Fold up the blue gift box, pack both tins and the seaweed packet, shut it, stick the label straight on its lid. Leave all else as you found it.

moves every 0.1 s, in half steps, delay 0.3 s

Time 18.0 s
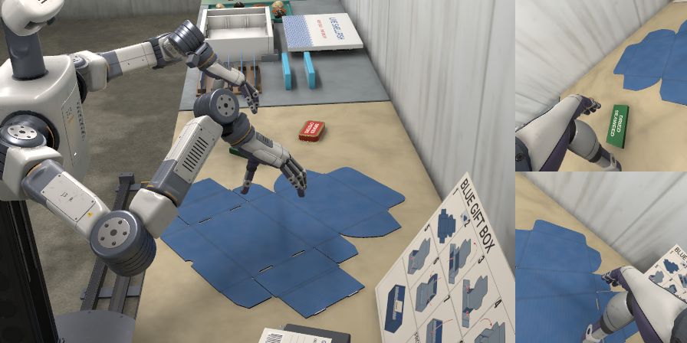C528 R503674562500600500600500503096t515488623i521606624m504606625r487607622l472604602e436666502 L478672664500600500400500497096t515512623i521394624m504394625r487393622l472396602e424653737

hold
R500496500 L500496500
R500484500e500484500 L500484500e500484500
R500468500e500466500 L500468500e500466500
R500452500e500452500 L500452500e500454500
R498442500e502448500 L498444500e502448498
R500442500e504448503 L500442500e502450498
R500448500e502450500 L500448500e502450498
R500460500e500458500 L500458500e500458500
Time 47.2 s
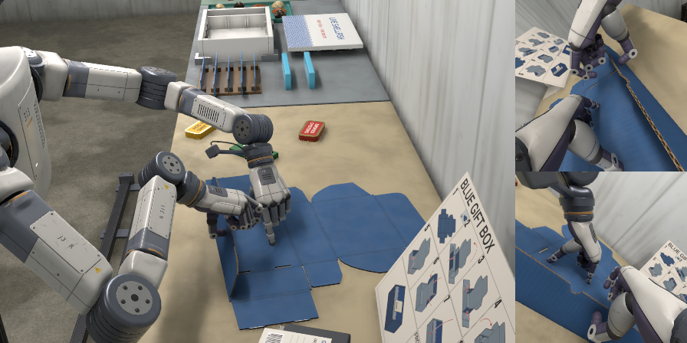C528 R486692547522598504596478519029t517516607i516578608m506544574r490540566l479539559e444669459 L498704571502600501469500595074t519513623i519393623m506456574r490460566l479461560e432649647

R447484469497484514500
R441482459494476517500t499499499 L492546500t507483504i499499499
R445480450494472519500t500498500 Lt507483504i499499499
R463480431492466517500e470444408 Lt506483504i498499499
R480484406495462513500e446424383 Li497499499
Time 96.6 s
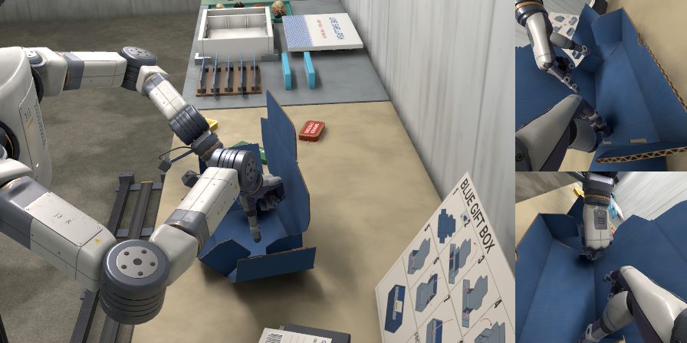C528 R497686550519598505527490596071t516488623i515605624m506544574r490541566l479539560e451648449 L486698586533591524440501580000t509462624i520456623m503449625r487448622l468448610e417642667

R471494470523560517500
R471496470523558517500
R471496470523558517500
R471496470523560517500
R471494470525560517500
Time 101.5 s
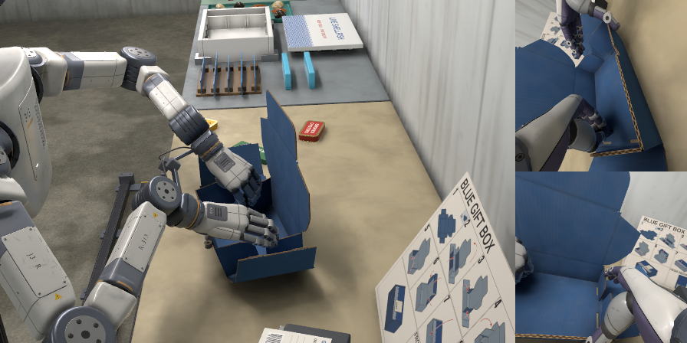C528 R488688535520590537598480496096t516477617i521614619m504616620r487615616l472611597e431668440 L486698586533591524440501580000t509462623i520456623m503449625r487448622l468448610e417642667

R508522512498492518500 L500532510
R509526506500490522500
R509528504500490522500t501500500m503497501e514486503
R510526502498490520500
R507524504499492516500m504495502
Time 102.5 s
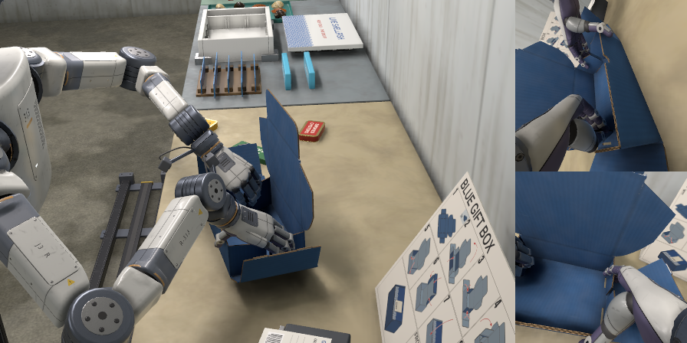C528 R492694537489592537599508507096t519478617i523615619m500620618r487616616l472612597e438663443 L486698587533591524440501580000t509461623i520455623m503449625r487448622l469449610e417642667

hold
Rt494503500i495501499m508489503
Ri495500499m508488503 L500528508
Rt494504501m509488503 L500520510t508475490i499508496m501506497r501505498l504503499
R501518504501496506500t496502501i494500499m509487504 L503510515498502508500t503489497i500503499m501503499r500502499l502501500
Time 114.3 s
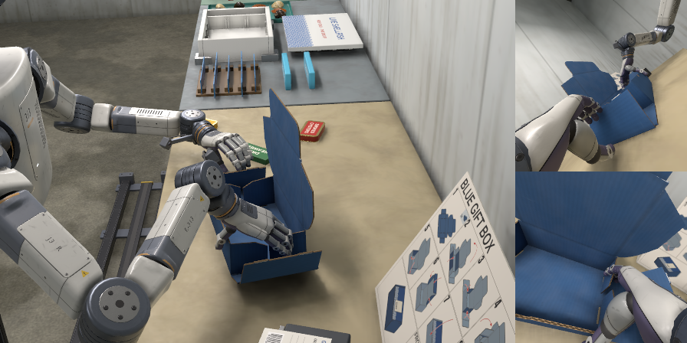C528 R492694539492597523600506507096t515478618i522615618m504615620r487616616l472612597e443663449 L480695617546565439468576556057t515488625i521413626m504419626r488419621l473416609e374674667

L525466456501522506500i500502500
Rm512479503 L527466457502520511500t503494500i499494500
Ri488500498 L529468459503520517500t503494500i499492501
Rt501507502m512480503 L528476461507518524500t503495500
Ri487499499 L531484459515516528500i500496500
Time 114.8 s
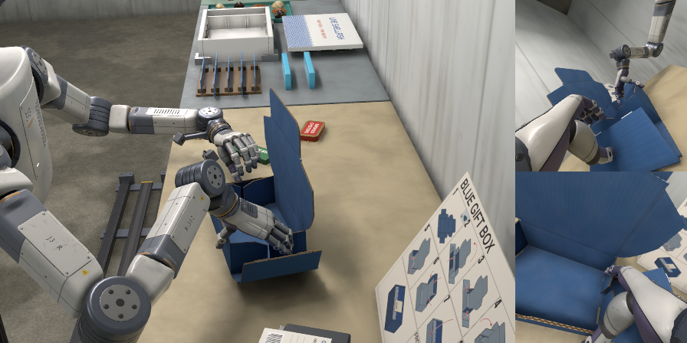C528 R492694539492597523600506507096t516478618i522618618m504614620r487616616l472612597e443663449 L485689607535565432476576560053t513491625i522427625m504419626r488419621l473416609e384674665

Rt500506502i487500498 L529494459523512529500
Rt499505502m513481503 L524502460531508527500e563454501
Rt499504502i487499499 L517508465538506524500t500501500
Rt498504502 L514510470543506519500t499501500
Rt498503502i487499499 L511512476545506517500t499502500
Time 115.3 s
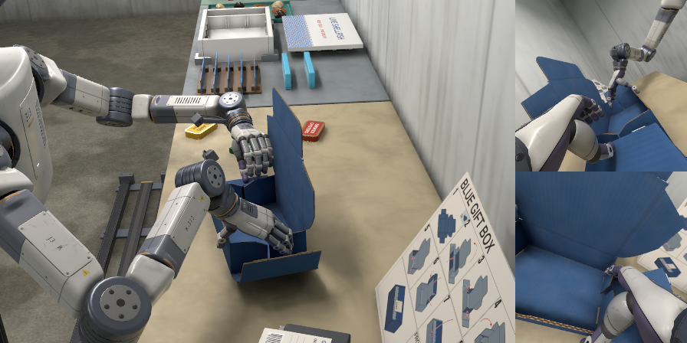C528 R492694539492597523600506507096t517480618i522617618m504614620r487616616l472612597e443663449 L490685597511578438470562572051t516485624i521419625m504419626r488419621l473416609e401667664

Ri487498499m513482503 L510514480546506515500
Ri487497499m513483502 L509518486546506515500
Rt498505502 L506524489544506513500t499498500i500504500m500503500r500503500l500503500
Rm514483502 L504528493541506510500t500494500i500503500m500502500
Ri488498499m514484502 L501528494534506505500t501486498i499507499m500504499r500506500l500506500
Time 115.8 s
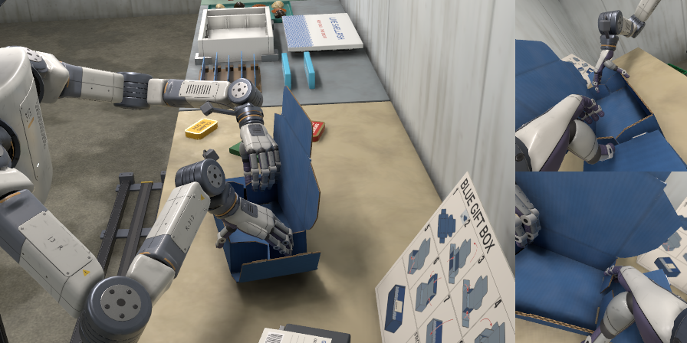C528 R492694539492597523600506506096t516478618i521617618m504614620r487616616l472612597e443663449 L492688592495596471467526591053t515487624i521419625m504419626r488419621l473416609e414656663

L498524500523506499500t501476495i499511498m500507498r500505500l500505500
Rt497505502 L493520503512504492500t502470491i499516497m500510498r500506500l500506500e496494507
Rm514485502 L493516505504504489500t502477493
Rt497506502 L493512507502504488500t501486495i500510498m500508499r500507500l500507500
Ri489499499 L493512507502504488500t500496500i500506500m500507500r500507500l500507500
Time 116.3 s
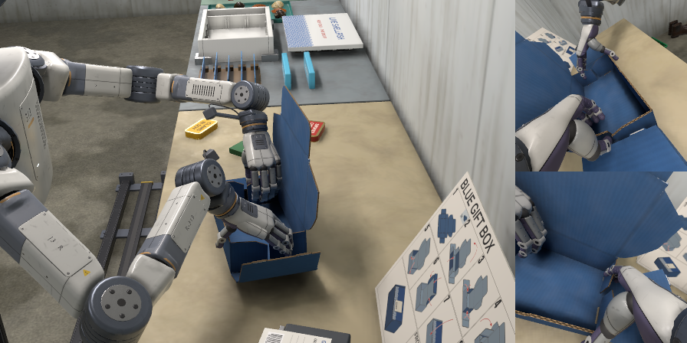C528 R492694539492597523600506506096t516478618i521615618m504614620r487616616l472612597e443663449 L491693592492600499470498596027t516469622i520429624m504425624r488425621l473423609e423650659

Rm514486502 L493512507502502488500t500499501m500505500r500506500
L493514507500502488500t499504504i500502501m500502501r500506500l500505500
L493512507500502490500t500502502m500501500l500504500
Ri489499499m514487502 L496508507501502494500t501497499i500503499m500502500
L498504508t500502500i500500499m500500501
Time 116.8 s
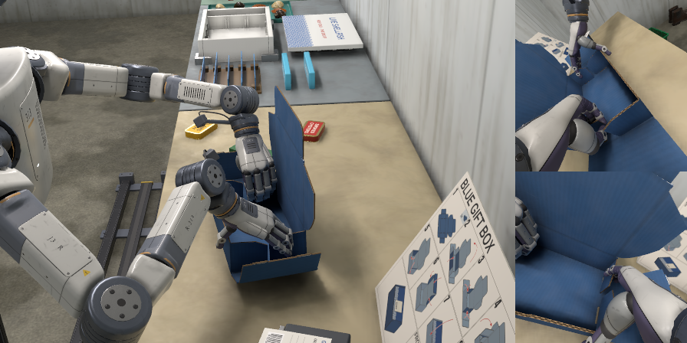C528 R492694539492597523600507507096t515479618i521615618m504614620r487616616l472612597e443663449 L489696594504600502473499596003t517456619i520439624m504436624r488435621l473432609e417650663

Rt500504502 L500502510t500500501i500503499m500502500r500504500l500504500
Rm513488501 L500502510m500502500
L500500508t500498500
Rt500505502 L501500504t500495498i500505499m500502499
Ri490499500m513489502 L502496502t500499500i500502500m500501500
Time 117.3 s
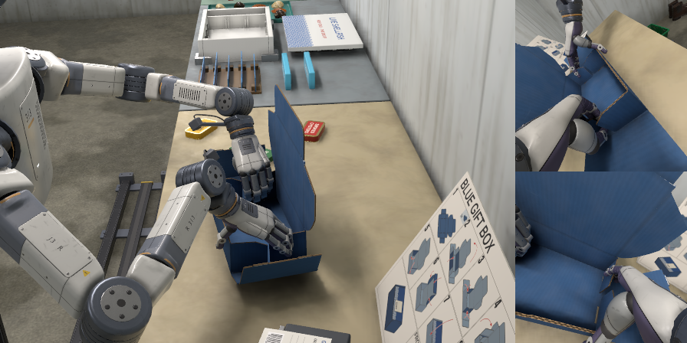C528 R492694539492597523600507507096t514478618i521615618m505614620r487616616l472612597e443663449 L489697595507600502473500596004t516457621i520440623m504438624r488439621l473437609e415651664

Rt501505502 L502496502t500499500i500504500m500501500r500501500l499501500
L502496502r500502500l499502500
L502496502t500498499i500505499m500502500
Ri490497500m513490501 Lt500496499i500505499m500502500r500502500l500502500
Ri490496500 Lt501492497i500506498m500503499r500502499
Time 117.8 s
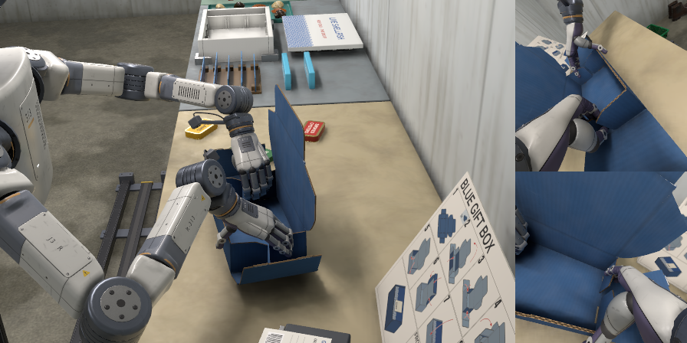C528 R492694539491597523600507507096t514478618i521617618m505615620r487616616l472612597e443663449 L488696596507600502473500596001t516456621i520441624m504440624r488441622l472439609e415650665

Rt501504502 Lt501489496i500508497m500503499r500503499
Rm513491501
Ri491497500 Lt501488495i500510497m500504499l500501500
Lt502485493i499511496m500505498r500503499
Lt502483491i499513495m500506498r501504499
Ri491497501m512492502 Lt502481491
Rt501505502 L504506501t502481490i500514494m500507498l500502500
Ri491497501 L504512501t502480490i500515494r500504498
Rt502505502m512493501 L502520502l501502499
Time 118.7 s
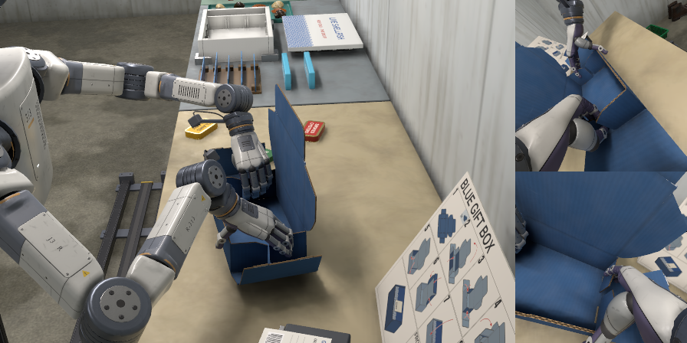C528 R492694539491597523599507507096t515478617i521616618m505615620r487616616l472612597e443663449 L488696596507600502474500596000t516455621i520442624m504442624r488443622l472442609e415650665

L502522502t501487495i499509497m501504499r500502499
L502518500t500498499i499501500m500501500r501500500l500499500
Rt499504502m512494501 L502512500t500501500i499498500m500498500r501498500l499498501
Ri489495501 L502506500t500503500i500497500m500496500r500496500l499495501
L502500500t500499499i500500499m500499499r500499500l500499500
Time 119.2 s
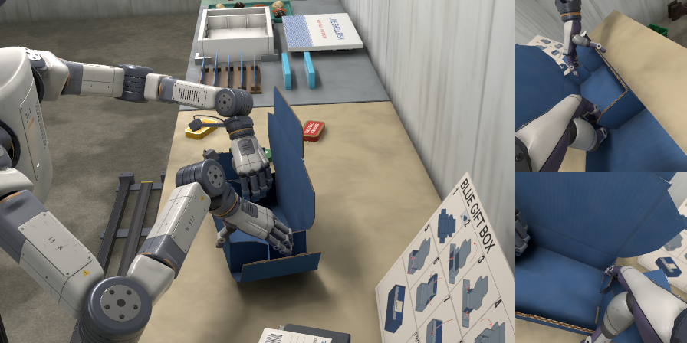C528 R492694539492597523600507507096t517479618i522616618m504614620r487616616l472612597e443663449 L488699596507600502474500596000t517456622i521442625m504443625r488443622l473443609e415651665

Rt499504502m512495501 L502492498t500501500i500499500m500498500r500498500l500498500
Rt499505502 L500480500t499512501i500490500m500491500r500491500l500489500
L496464501t499520502i500487501m500489501l500490500
Rm512496501 L493448503t499516502r499491500
L493440503500502500500t499512501i500494500m500493500r500492500l500491499
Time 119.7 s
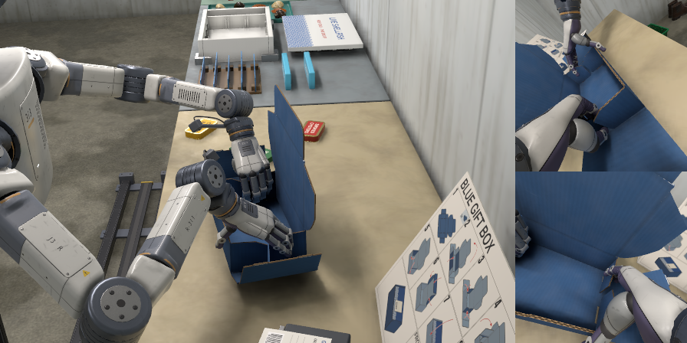C528 R492694539492597523600507507096t515478618i521616618m505615620r487616616l472612597e443663449 L488698596507600502473500596003t516458622i521440624m504440625r488440622l472440610e415651665

L495436505t500508501i500496500m500495500r500493500l500491499
Ri491495501 L494434507m500496500r500495500e502464513
Rm512497501 L492438519498500500500e490468518
Ri491495500 L486452540494500499500t500501500
Ri491495500m511497500 L480472559490500498500
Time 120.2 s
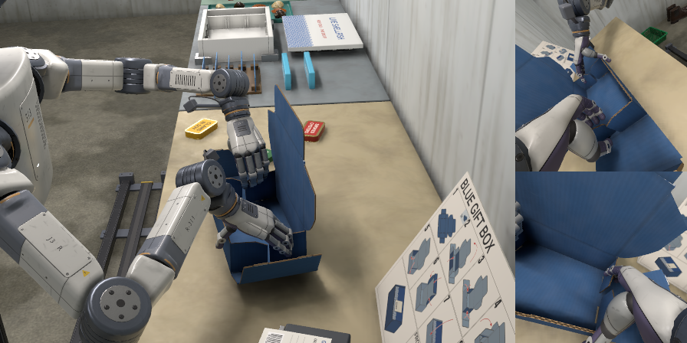C528 R492694539491597523599507507096t515478618i521616619m505615620r487616616l472612597e443663449 L486683597507600502474500597040t515480624i521425625m504426625r488425622l472423609e415645668

Rm511497500 L477486575488500498500
L479494573488502498500
Rt501504502m511498501 L484498556490502498500
Ri491498501 L491500535
L497500514498500502500
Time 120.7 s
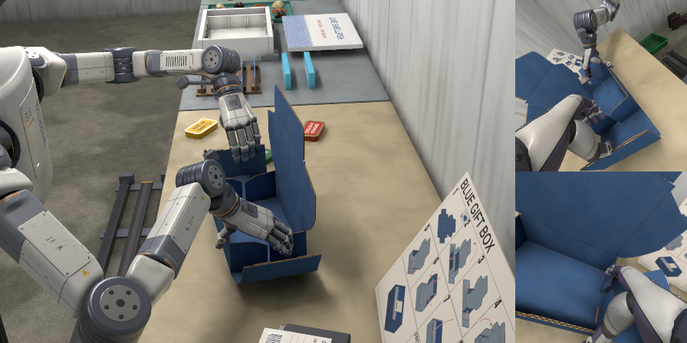C528 R492694539491597523599507507096t515478618i521614618m504615620r487616616l472612597e443663449 L481675611509599495475507596041t515481624i521425625m504425625r488424622l472422609e404641676

hold
L504502501
hold
hold
Rm511499500 L504500503
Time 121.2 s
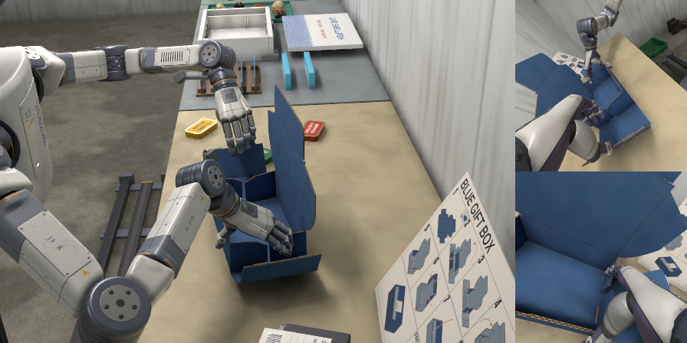C528 R492694539491597523599507507096t515478618i521616618m504615620r487616616l472612597e443663449 L480675615509599492475510596041t515481624i521425625m504425625r488424622l472422609e400641677

R497518504502500502500 L505496505t500503500i500497500m500497500r500498500l500498500
R497518504500500502500 L506490509
R497518505498500502500i491495501 L508488512498500500500t500504500i500497500m500497500r500497500l500497500
R497518504496500501500t501505501 L505494515496502499500t500505500i500496500m500496500r500495500l500496500
R497518504496500501500m510500500 L503504515492502498500t500503500r500496500
R497518504 L499512514492502498500t500504500i500495500m500495500r500495500l500496500
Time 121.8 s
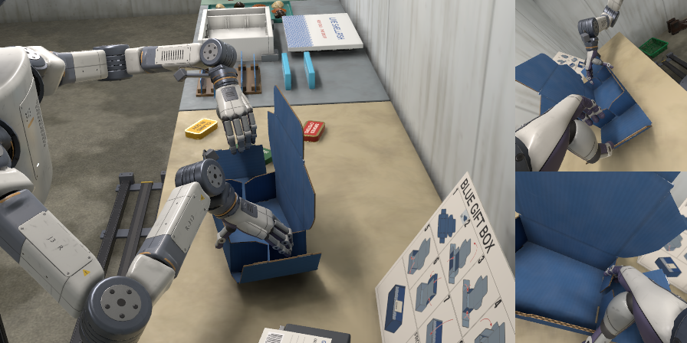C528 R492694539492597522600507507096t515478618i521616618m504615620r487616616l472612597e443663449 L480673616509599492475510596046t515483624i521423625m504422625r488423622l472420609e400641677

R497518504500500502500 L499516514492502498500t500503500i500497500m500497500r500497500
R498518502500500502500t500501501 L500528510494502499500
R498518502 L501542504496502499500t500501500r500501500
Rt500500501m510500500 L502556498m500501500r500501500e496514497
L505562497t500496500i500504500m500504500r500503500l500504500e499514496
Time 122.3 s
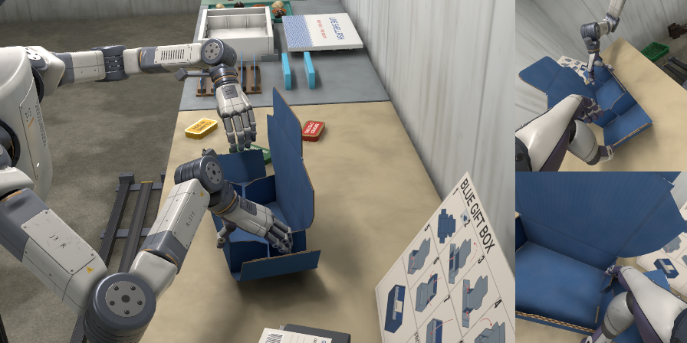C528 R492695540493598518600506507096t516481618i521616618m504615620r487616616l472612597e444663451 L480675620511598485477517596057t515489624i521417625m504417625r488416622l472414609e397642678

L505552497i500502500m500501500r500504500
Rt500502501 L503536496t500497500i500502500m500502500r500502500l500504500
L502518498t500495500i500505500m500505500r500505500l500505500
Rm510501501 L502508498
Ri492495502 Lt499500500i500501500m501500500
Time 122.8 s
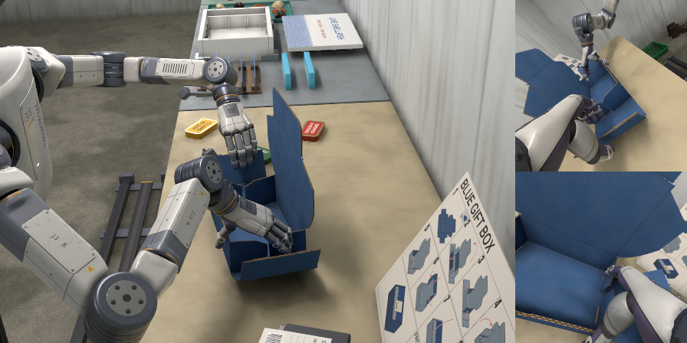C528 R492695540493598518600506507096t515478618i521616618m504615620r487616616l472612597e444663451 L480687619511598485478517596052t515486624i521419625m504419625r488420622l472418609e397646677

Rt501502501m510501500 Lt500495500i500502500m500501500
Lt500499500i500501500
Lt501494500i500504500m500503500
Rt501503501m509501500 Lt500501500i500501500
Lt500498500i500503500m500503500r500504500l500504500
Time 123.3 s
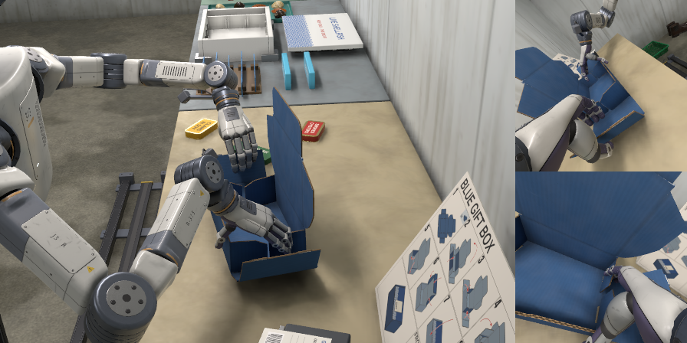C528 R492695540493598518600506506096t515478618i521616618m504616620r487616616l472612597e444663452 L480688619511598485478517596043t515481624i521424625m504423625r488424622l473422609e397646677

Ri492494501 Lt500498500i500501500m500501500
Rm509501499 Lt500498500i500502500m500502500r500502500
Lt500497500i500502500r500501500
L502502498t500499500m500502500
Lt500496500i500502500r500501500
Ri492496501 Lt500497500i500503500m500503500r500504500l500504500
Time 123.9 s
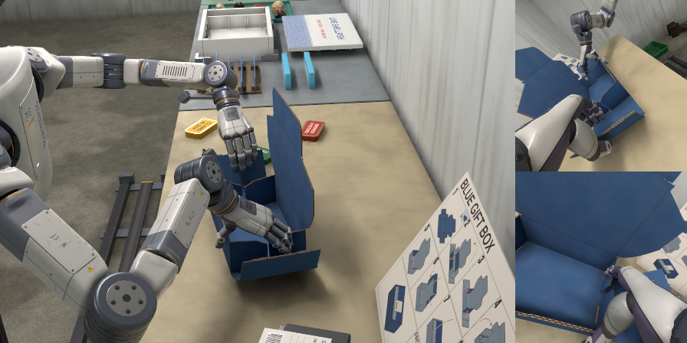C528 R492695540493598518600506507096t515479618i521614619m504616619r487616616l472612597e444663451 L480688619511598485478517596036t515478624i521428625m504427625r488427622l473426609e397646677

Rt500501501 Li500501500m500501500
Ri492497501 Li500502500m500502500r500502500l500503500
Lt500497499r500501500
Rm509500501 Lt500499500i500502500m500502500
Lt500497500m500501500
Rt501503501m508500501 Lt499500500i500502500m500502500r500502500l500502500
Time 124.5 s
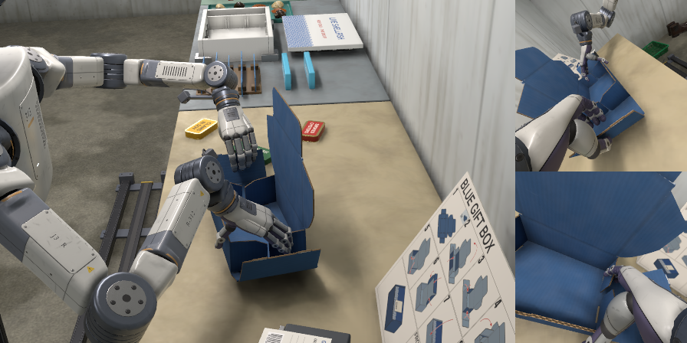C528 R492695540493598518600506507096t515478618i521615618m504616619r487616616l472612597e444663451 L480688619511598485478517596030t515475624i521431625m504429625r488431622l473430609e397646677

Ri493495501 L504502499t499497500i500504500m500505500r500504500l500504500
Rt501503501m508500500 Lt500497500i500502500m500501500
Lt500499500i500502500m500502500
Ri493497501 Lt500497500i500502500
Lt501492498i500504499m500503499
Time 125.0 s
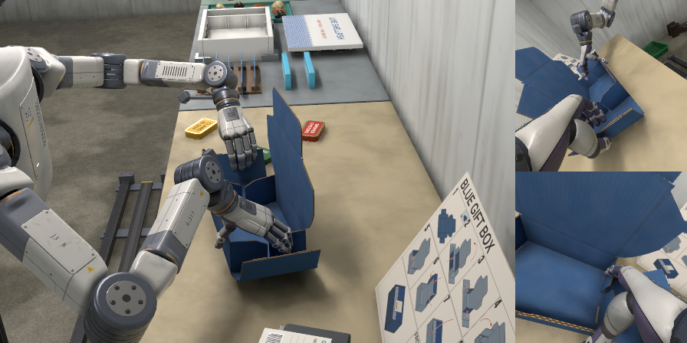C528 R492695540493598518600506507096t515478618i521615619m504616620r487616616l472612597e444663451 L480688618511598485478517596023t515472624i521435625m504434625r488434622l473432609e397646677

Lt501490497i500505498m500503499r500504500l500504500
Lt501490497i500506498m500504499
L502502498t501492498
hold
Lt500496499i500502500m500502500r500503500l500503500
